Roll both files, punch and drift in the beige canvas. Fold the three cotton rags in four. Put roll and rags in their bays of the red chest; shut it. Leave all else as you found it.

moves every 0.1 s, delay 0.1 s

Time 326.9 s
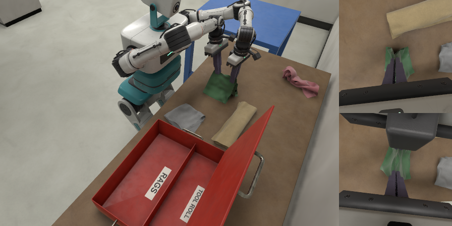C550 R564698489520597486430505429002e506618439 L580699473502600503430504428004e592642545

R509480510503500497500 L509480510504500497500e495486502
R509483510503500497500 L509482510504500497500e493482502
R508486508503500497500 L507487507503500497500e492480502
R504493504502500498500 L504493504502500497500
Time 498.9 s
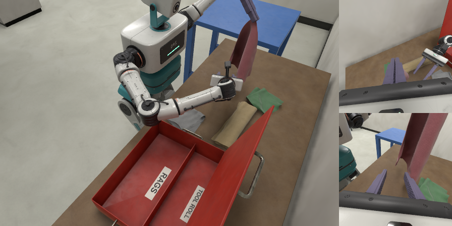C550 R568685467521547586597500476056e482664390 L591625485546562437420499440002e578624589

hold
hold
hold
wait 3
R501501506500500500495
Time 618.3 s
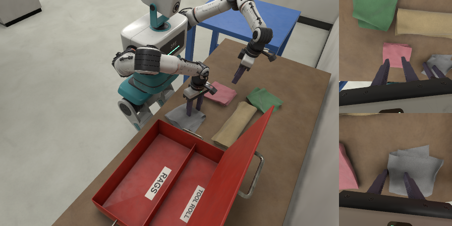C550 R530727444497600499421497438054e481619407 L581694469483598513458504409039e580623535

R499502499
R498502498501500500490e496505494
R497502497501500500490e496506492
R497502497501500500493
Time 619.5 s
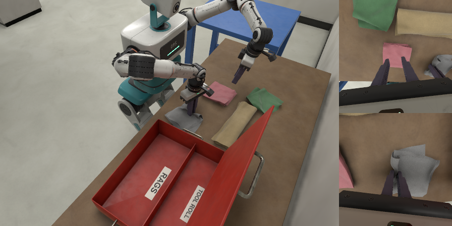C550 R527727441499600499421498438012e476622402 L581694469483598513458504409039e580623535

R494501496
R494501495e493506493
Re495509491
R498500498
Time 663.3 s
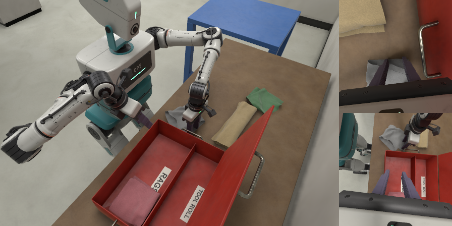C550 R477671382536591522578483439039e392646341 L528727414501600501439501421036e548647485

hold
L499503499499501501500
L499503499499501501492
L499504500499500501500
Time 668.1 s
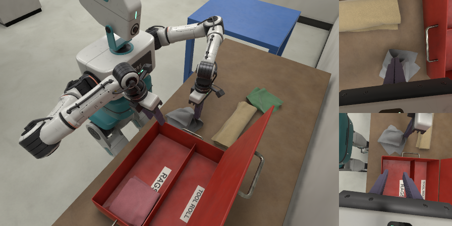C550 R490674390528595516579487440047e412638342 L532710424497600497444495417001e551640499

R537512524496500505500e552483519 L500492519498495503500
R534514523495500505505 L500494518499495503500
R530515520495501505500 L500496517499495503500
R525517516496501506500 L501497518499496504500
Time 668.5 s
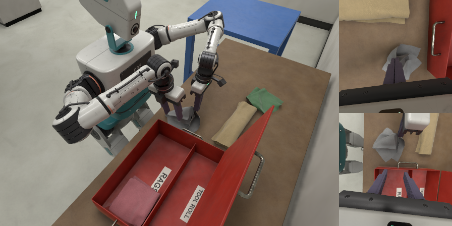C550 R506680400518598509579491440052e435630350 L531706432493600493452490413001e552640510

R520521514497500505500 L501498519498496504500
R517525511498500504500 L501498519498496503500e499502526
R515530510499500503500 L502498519499496503500e498501524
R513535509499500503500 L502498518499496504500
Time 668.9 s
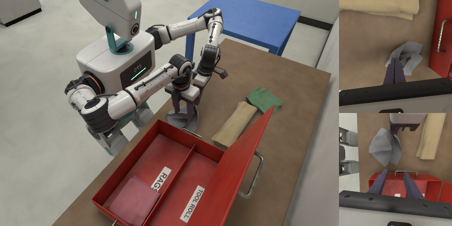C550 R515690407509600504580495440052e451631358 L532705440488599489458485410001e552641521

R512537509498500503500e520512510 L502499517499495504500
R510536508498500504500e519512511 L502499516499495503500
R508530506499500504500e517512510 L501499513499496503500
R506523504499500503500 L501499509499496503500
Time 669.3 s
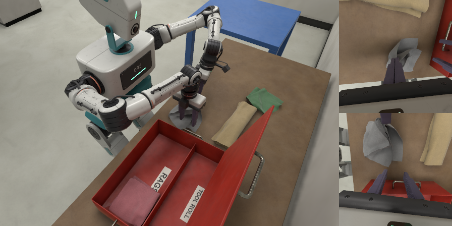C550 R521705411503600501580498440052e460636363 L533704448484598486466481408001e551644531

R504513502499500501500 L500500505499498502500
hold
hold
hold
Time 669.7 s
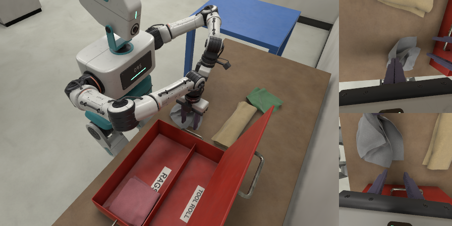C550 R522712412500600500580500440052e464639365 L533704450482597484469479407001e550645536

R507505505500497500500 L502500503499500502500
R515511510500495500495 L503500506498500503500
R519515514500494500500 L504500508498500504500
R519516513500494500492 L503500509498500504500
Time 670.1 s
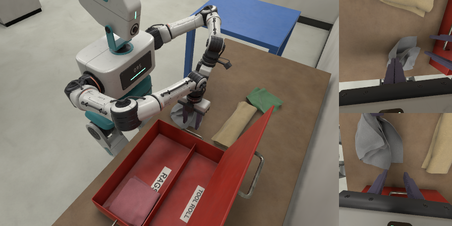C550 R526714414500600500582500443052e467641367 L534704451479596483470477407001e550647538

R515516510500494500500 L504500509498500504500
R511515508500494499500 L504500509498500504500
R506515504 L503500507498500504500
R502514501e503504502 L502500505498500504500
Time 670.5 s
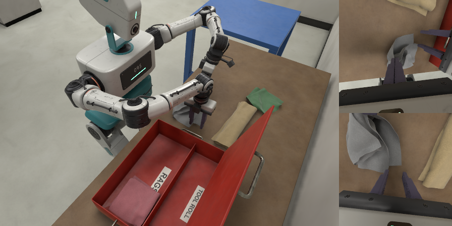C550 R532721419500600500587500451044e473646373 L535704455473594480471472408001e549650543

R501512500
R500509500
R500506500 L500500500
R500503500
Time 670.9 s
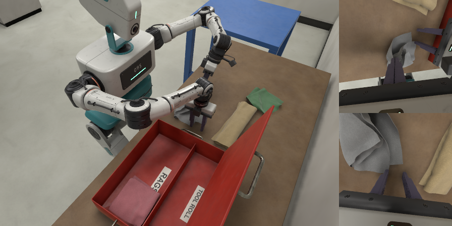C550 R533727419500600500588500452044e474648374 L536704457470593478472470409001e548651546

R500502500
R500502500500500500494
hold
hold
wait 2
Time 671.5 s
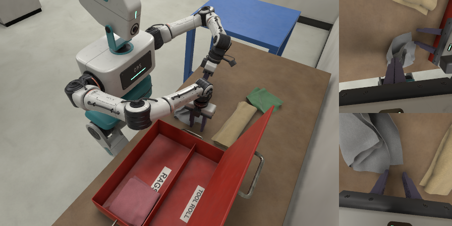C550 R533727419500600500587500452044e474649374 L536704457470593478472470409001e548651546

hold
R500502499500500500493
hold
hold
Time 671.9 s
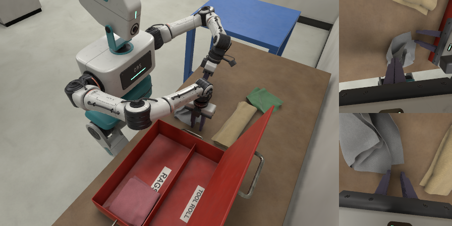C550 R533727419500600501588500452031e474649373 L536704457470593478472470409001e548651546

R500502499499500500493
hold
hold
R500502499500500500493
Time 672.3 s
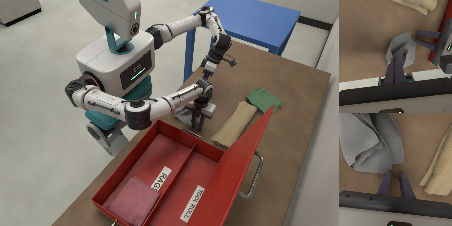C550 R533727419500600500588500452025e474649374 L536704457470593478472470409001e548651546

hold
hold
R500502500499500500494
hold
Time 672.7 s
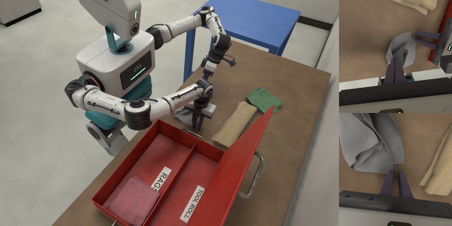C550 R533727419500600501588500452018e474649373 L536704457470593478472470409001e548651545

hold
R500502499500500500488
hold
hold
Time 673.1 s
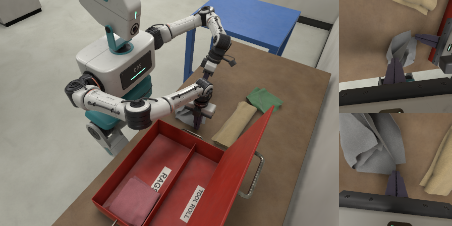C550 R533727419500600500588500452001e474649374 L536704457470593478472470409001e548651546

R500501499
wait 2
R500500500
hold
R500499500
R500495499
R500490500
R501487500
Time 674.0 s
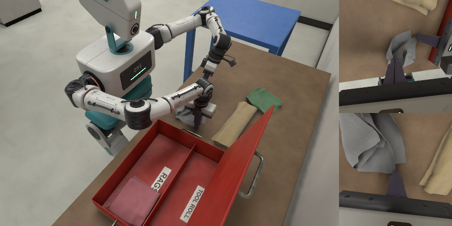C550 R533726419500600500588500452000e474648374 L536704457470593478472470409001e548651546

R501485499
R500484499
R500485500
R501488500
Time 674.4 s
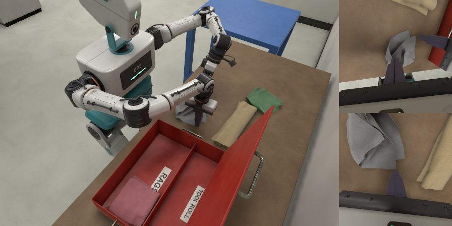C550 R533720419500600500588500452000e473646374 L536704457470593478472470409001e548651546

R501491500
R500495500
hold
hold
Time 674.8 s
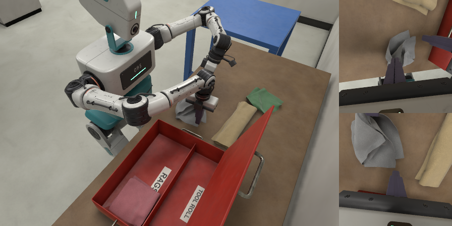C550 R533716419500600500588500452000e473644374 L536704457470593478472470409001e548651546

R496485496500501500510e494488498 L497508501501500498500
R492470493500502500500 L495516501503500496500
R489463490500503500500 L494517501504500495500
R487463489501503500518 L496515501504500495512
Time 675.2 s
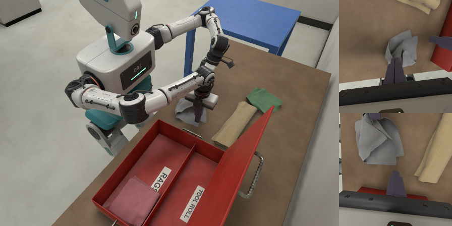C550 R532709417500600500587500451000e471640373 L535708457473594480471473408001e548651545

R483463486503503497500 L498509501502500497500
R480465483506503493507e465486470 L499502500500500499525
R478469482508503492500e460490467
R478473482508503492505e459496469 L500498499501500499532
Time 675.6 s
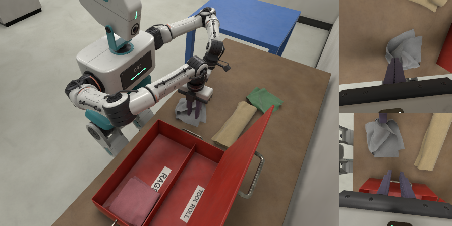C550 R524693411506600505584497447025e459633364 L534712457477596483470477407001e549651543

R480478484509503493500 L502493498502499498500e500490495
R483481487510502493505 L504487496503497498533e501488491
R486485489511502492500 L506485493503496497500e502488487
R487489491511502493500 L507486491503497497500
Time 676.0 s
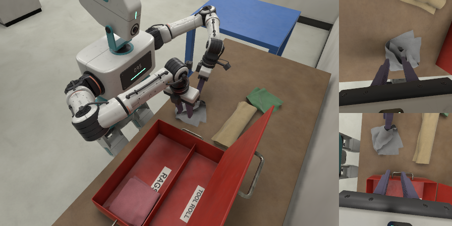C550 R515682404519597518582494442035e442633351 L534709456480597486472480406040e549648541

R488493492509501494500 L508493488504497496500
R490495494508500495503 L508502485504496496505
R490496495508500495500 L508508482503496496500
R490496495507500495500 L508511479503496496500
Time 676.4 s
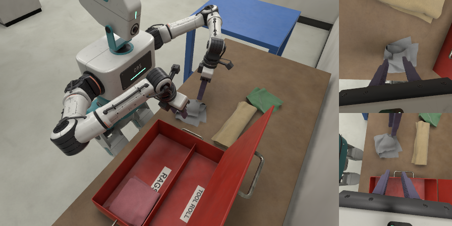C550 R510678400529590531580495440038e428639343 L538706451486599490476487404045e551644533

R491497496507500495500 L508512476503496496500
R492498496508500495500 L508513475503496495504
R493497496508500495500 L507514476503496495500
R493497497507500495504 L506513478503496496503e500497471
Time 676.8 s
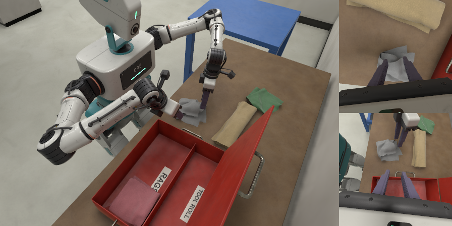C550 R506677398537583541579495439038e418646340 L541711441493600495481493402049e553643519

R494497498507500495500 L506510482503496496500e498495474
R496497499507500495500 L505507486503496496500
R498499500504500497500 L503504492502498497500
hold
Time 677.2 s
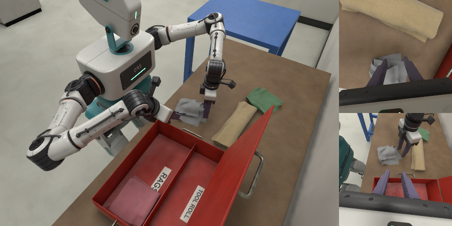C550 R503676397543575549579495439042e409651338 L544716433499600500487500401052e552642507

hold
R500500500 L500500500499500500500
hold
hold
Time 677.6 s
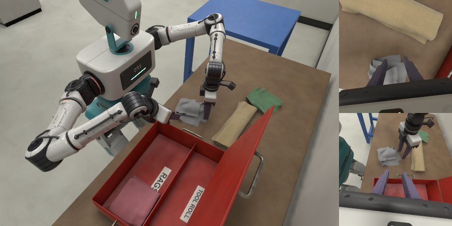C550 R503676397544575550579495439042e408652338 L544716432500600500488500401052e552641506

hold
L502507500500499500497
L504514500500499500496
L504517500
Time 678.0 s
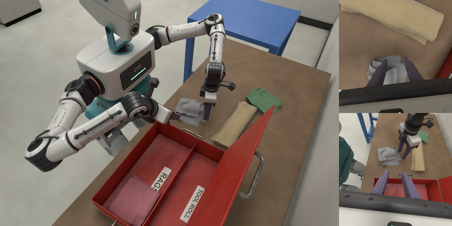C550 R503676397544575550579495439042e408652338 L545718432500600500488500401052e552642506

L503517499
L502515500
L500512500500499500500
L500509500
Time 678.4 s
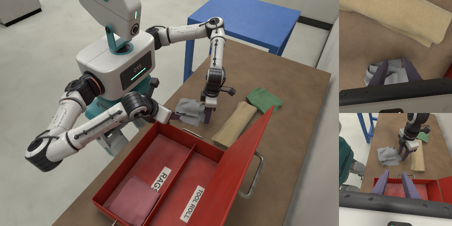C550 R503676397544575550579495439042e408652338 L546725432500600500489500401048e553646506

L500507500
L500505500
hold
L500502500500500500493
hold
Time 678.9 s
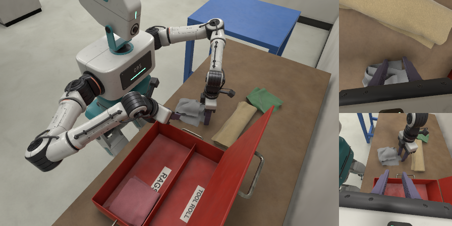C550 R503676397544575550579495439042e408652338 L546727432500600500489500401048e554647505

hold
hold
L500502500499501500492
hold
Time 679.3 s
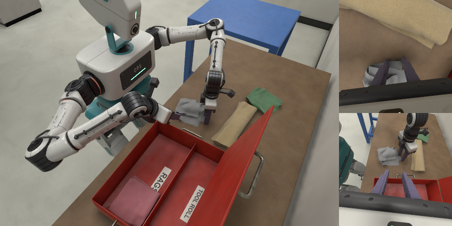C550 R503676397544575550579495439042e408652338 L546727432500600500489500401034e554647505

L500502499500500500500
L500502499500500500493
hold
L500502500500500500492
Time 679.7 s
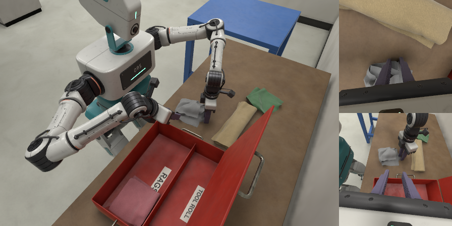C550 R503676397544575550579495439042e408652338 L546727432500600500489500401027e554647505

hold
hold
hold
L500502500499500500494
hold
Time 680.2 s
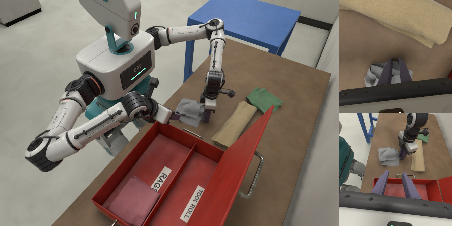C550 R503676397544575550579495439042e408652338 L546727432500600501489501401019e554647505

hold
L500502500500500500494
L500502500500500500494
L500502500500500500495
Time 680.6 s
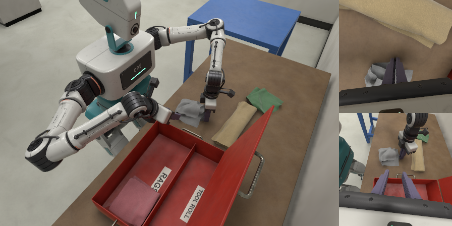C550 R503676397544575550579495439042e408652338 L546727432500600500489500401005e554647506

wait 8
L500501501
hold
L500500500
L500499500
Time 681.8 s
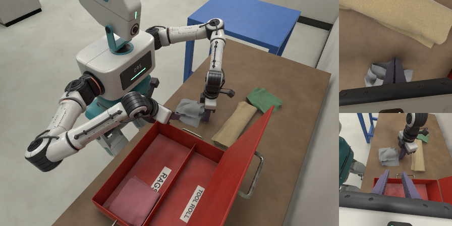C550 R503676397544575550579495439042e408652338 L546727432500600500489500401002e554647506

L501495500
L502490501e498492501
L503487501
L503485501
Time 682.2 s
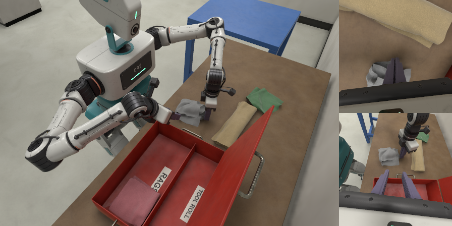C550 R503676397544575550579495439042e408652338 L546724432500600500489500401002e553646506

L503485501
L504486501
L504487500
L502490500
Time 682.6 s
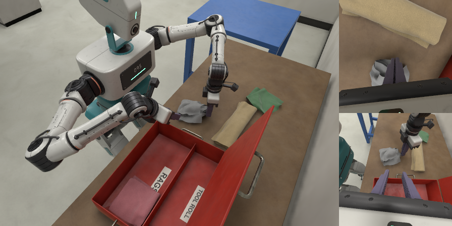C550 R503676397544575550579495439042e408652338 L548718433500600500489500401002e553643507

L500495500
hold
L500500500
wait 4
L501498500500499500500
R500500500501500500500 L502489502498494499500
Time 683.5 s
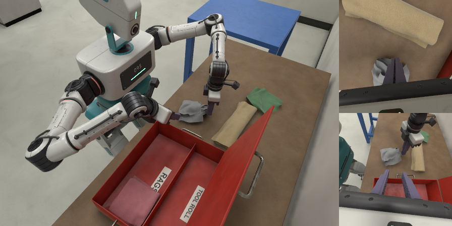C550 R503676397544575550579495439042e408652338 L548716433500600500489500401002e552642507

R501500501 L504478504497489497500
R502500502 L505470505497488497500e495483512
R502500502500500499500 L506466505497488497500
R502500502 L507463506497487497500
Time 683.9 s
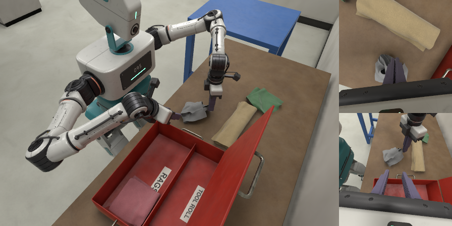C550 R504676398544574551579496439042e409652338 L550707434504600496502496400002e551638511

R502500502 L506461506497487497500
R503500502501500500500 L506461506497487497500e491482509
R503500502 L505461505497488497500e490481508
R504500503501500499500 L504460505496488497500
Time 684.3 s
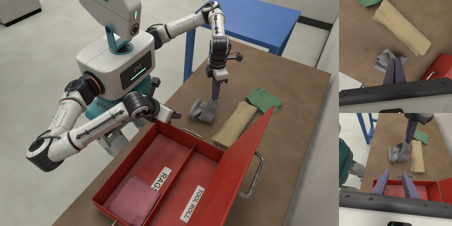C550 R505676399544573551579495438042e409652338 L552690437509599493521491403002e548631516

R506500505 L502458505494488497500
R509500507501500499500 L501457505494488496500
R511500509501500498500 L499456506494488496500e487482509
R511501509501500498500e508497501 L497456507494488497500e486481509
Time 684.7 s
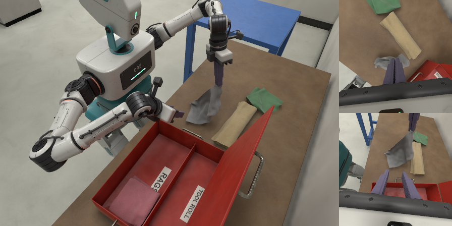C550 R508676401545572552579495438042e412652338 L553672439516598487538481409002e544624521

R511501510502500499500 L497456507494488497500e487483508
R511501509502500499500 L498459506494488496500e487484506
R511501508 L497463505494488496500
R511500508501500499500 L497466504494490497500
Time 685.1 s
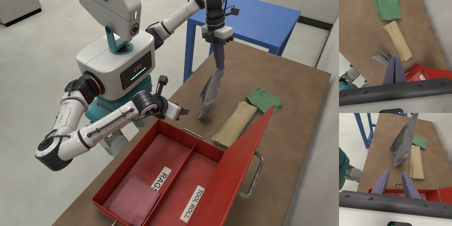C550 R513676405546570554579495439042e416651338 L552652442525595481553471420002e538616524

R511501508501500498500 L497468504494492497500
R511502508 L497469503494492497500
R510501508 L497471503494492497500e488489503
R510501508501500499500 L497473503494493497500e488490504
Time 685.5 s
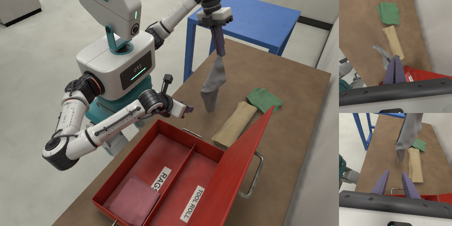C550 R518677409548569555579495439042e421651339 L551638444532592476562461431002e534612525

R510500507 L498476503494493498500e490492504
R508500506500500499500 L498480502494493498500
R506500504500499498500 L499484501494493497500
R503501503 L499491501
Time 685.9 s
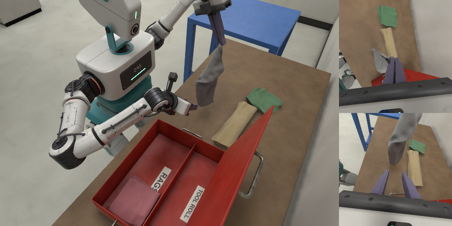C550 R522677412548568555579494439042e425651340 L550627445538588472567453442002e529608527

hold
hold
hold
hold
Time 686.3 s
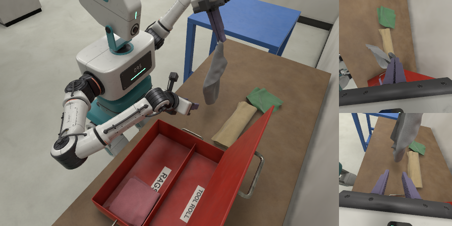C550 R523677413549567556579493439042e426651340 L550625445540587471568450446002e528607528

hold
hold
hold
hold
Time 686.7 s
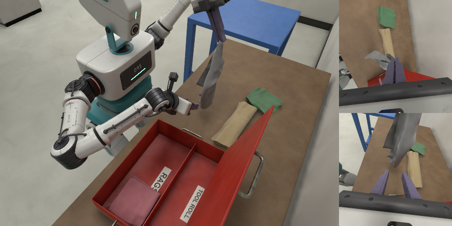C550 R523677412549567556579493439042e426651340 L550625445540587471568450446002e528607528

hold
hold
hold
hold
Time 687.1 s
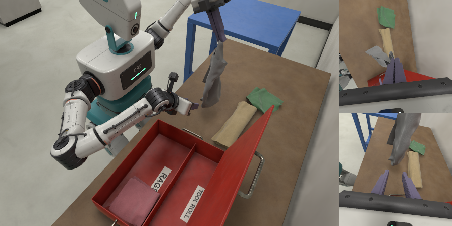C550 R523677412549567556579493439042e426651340 L550625445540587471568450446002e528607528

hold
hold
hold
hold
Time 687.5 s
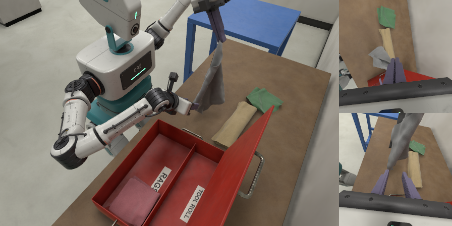C550 R523677412549567556579493439042e426651340 L550625445540587471568450446002e528607528

hold
hold
hold
hold
